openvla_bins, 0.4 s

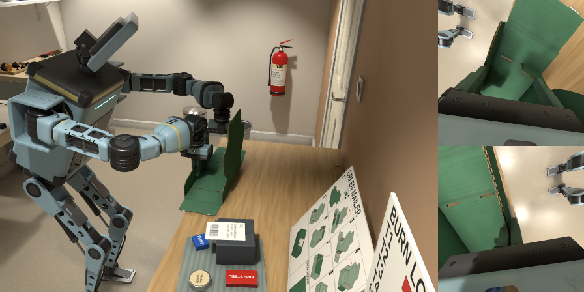R -92 106 1411, -1 91 42, -96 -13 26, 3. L 5 8 1508, -5 93 36, 100 7 -3, 102. Base. Camera 1605, 0 -89 -45

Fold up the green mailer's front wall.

128 127 128 128 128 128 46 128 128 128 128 128 128 238 128 128 128
